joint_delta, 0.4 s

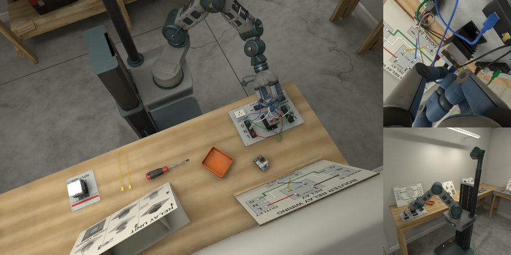R joints -47 85 34 108 46 -6 -52, 419 -376 971, -4 -87 -48, 100 -2 -4, 0, tips 0 -9 157, -23 0 98, 0 9 155, 12 0 135. Torso joints 575. Base. Camera -34 -740 1996, 8 38 -92, 92 -38 -7

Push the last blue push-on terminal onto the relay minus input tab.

R501499503499500498502500t500512493i499500501m500488494r502500499 B500500500
